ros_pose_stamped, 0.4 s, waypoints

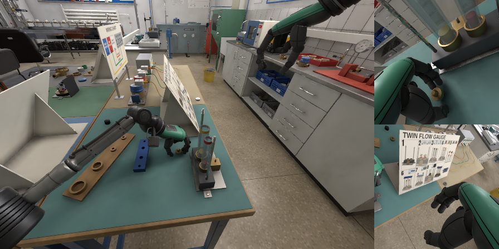R 521 -301 339, -1 0 -100, 86 50 -1, 41, tips 15 19 124, 24 75 125, 6 74 125, -10 40 66, -21 39 59. L 533 -38 16, 1 -4 -100, -24 97 -4, 35, tips 15 -21 124, 24 -72 125, 6 -72 125, -10 -40 66, -21 -39 60. Base. Head -8 29. Camera 157 -13 444, 78 -12 -61, -14 -99 2
right_pose: {position: {x: 0.5206, y: -0.3015, z: 0.3386}, orientation: {x: -0.499, y: -0.867, z: 0.003, w: 0.004}}
right_gripper: {position: 0.0407}
right_thumb: {thumb_x: 0.0145, thumb_y: 0.0190, thumb_z: 0.1243}
right_index: {index_x: 0.0241, index_y: 0.0750, index_z: 0.1251}
right_middle: {middle_x: 0.0057, middle_y: 0.0744, middle_z: 0.1253}
right_ring: {ring_x: -0.0095, ring_y: 0.0401, ring_z: 0.0656}
right_little: {little_x: -0.0211, little_y: 0.0390, little_z: 0.0594}
left_pose: {position: {x: 0.5331, y: -0.0377, z: 0.0157}, orientation: {x: -0.121, y: 0.992, z: -0.019, w: 0.001}}
left_gripper: {position: 0.0352}
left_thumb: {thumb_x: 0.0153, thumb_y: -0.0215, thumb_z: 0.1243}
left_index: {index_x: 0.0238, index_y: -0.0716, index_z: 0.1250}
left_middle: {middle_x: 0.0062, middle_y: -0.0717, middle_z: 0.1251}
left_ring: {ring_x: -0.0102, ring_y: -0.0404, ring_z: 0.0658}
left_little: {little_x: -0.0210, little_y: -0.0388, little_z: 0.0596}
base: {forward: 0.0000, left: 0.0000, turn_left: 0.000}
head: {pan: -0.141, tilt: 0.508}

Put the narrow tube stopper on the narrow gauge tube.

right_pose: {position: {x: 0.5208, y: -0.3016, z: 0.3387}, orientation: {x: -0.499, y: -0.867, z: 0.003, w: 0.004}}
right_gripper: {position: 0.0409}
right_thumb: {thumb_x: 0.0146, thumb_y: 0.0191, thumb_z: 0.1243}
right_index: {index_x: 0.0241, index_y: 0.0756, index_z: 0.1256}
right_ring: {ring_x: -0.0096, ring_y: 0.0402, ring_z: 0.0647}
right_little: {little_x: -0.0207, little_y: 0.0382, little_z: 0.0588}
left_pose: {position: {x: 0.5333, y: -0.0378, z: 0.0184}, orientation: {x: -0.121, y: 0.992, z: -0.020, w: 0.002}}
left_gripper: {position: 0.0226}
left_thumb: {thumb_x: 0.0152, thumb_y: -0.0305, thumb_z: 0.1244}
left_index: {index_x: 0.0238, index_y: -0.0636, index_z: 0.1250}
left_middle: {middle_x: 0.0062, middle_y: -0.0627, middle_z: 0.1251}
left_little: {little_x: -0.0207, little_y: -0.0389, little_z: 0.0597}
base: {forward: 0.0001, left: 0.0000, turn_left: 0.000}
